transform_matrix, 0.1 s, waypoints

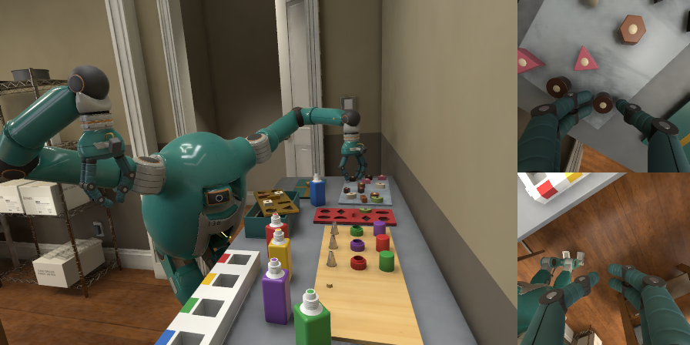R 332 -410 196, 0 0 -100, 11 -99 0, 12, tips 0 -15 145, 12 14 146, -12 14 147. L 354 509 29, 1 0 -100, -41 -91 -1, 34, tips 0 26 145, 12 -25 146, -12 -25 147. Base. Camera 1017 -602 378, -72 65 -23, 68 73 -9
right matrix: 0.994 0.105 0.004 0.332 0.105 -0.994 -0.002 -0.410 0.004 0.002 -1.000 0.196; gripper: 0.012; thumb: 0.000 -0.015 0.145; index: 0.012 0.014 0.146; middle: -0.012 0.014 0.147
left matrix: 0.910 -0.415 0.014 0.354 -0.415 -0.910 0.000 0.509 0.012 -0.006 -1.000 0.029; gripper: 0.034; thumb: 0.000 0.026 0.145; index: 0.012 -0.025 0.146; middle: -0.012 -0.025 0.147
base: 0.000 0.000 0.000

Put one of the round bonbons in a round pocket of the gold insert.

right matrix: 0.994 0.106 0.007 0.331 0.106 -0.994 -0.004 -0.410 0.007 0.004 -1.000 0.196; gripper: 0.011
left matrix: 0.910 -0.414 0.007 0.355 -0.414 -0.910 -0.003 0.509 0.007 0.000 -1.000 0.030; gripper: 0.024; thumb: 0.000 0.021 0.145; index: 0.012 -0.020 0.146; middle: -0.012 -0.020 0.147
base: 0.000 0.000 -0.001
